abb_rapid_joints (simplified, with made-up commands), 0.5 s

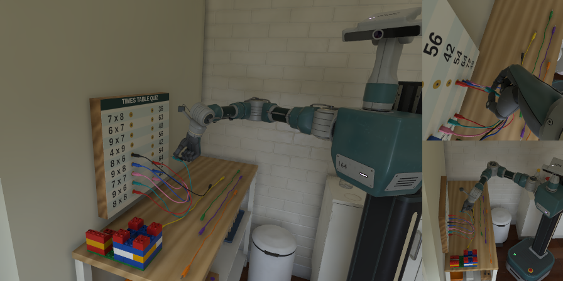R joints 91 70 -90 102 -111 87 -6, 566 -379 175, 66 16 -73, -47 -67 -57, 0, tips 18 35 106, 19 56 108, 7 45 63, -10 41 57, -22 41 51. Torso joints 590. Base. Camera 667 543 511, -24 -93 -26, -97 24 5
MoveAbsJ [90.8,70.2,-90.3,102.2,-111.2,86.9,-6.4], v10, fine, tool0;
g_MoveTo 0.1;
Set_thumb [17.8,35.1,106.0];
Set_index [18.6,55.7,108.1];
Set_middle [6.7,44.6,63.3];
Set_ring [-9.8,41.4,56.7];
Set_little [-21.8,41.5,51.4];
Set_torso [590.3];
Set_base [0.0,0.0,0.0];

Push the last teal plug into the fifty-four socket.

MoveAbsJ [88.1,67.9,-87.5,90.3,-106.6,75.3,-14.4], v150, fine, tool0;
g_MoveTo 0.2;
Set_thumb [18.8,42.1,103.0];
Set_index [19.6,49.7,104.1];
Set_middle [6.7,44.6,62.8];
Set_ring [-10.8,42.8,55.4];
Set_little [-21.6,41.7,51.0];
Set_base [0.2,-0.1,0.0];
